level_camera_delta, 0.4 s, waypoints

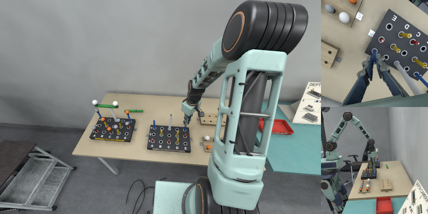R 166 637 450, 0 100 -1, -76 -1 -65, 10. Base. Camera 758, 0 74 67, 100 0 0

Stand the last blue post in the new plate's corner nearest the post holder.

R500508500500500500490 B500500500
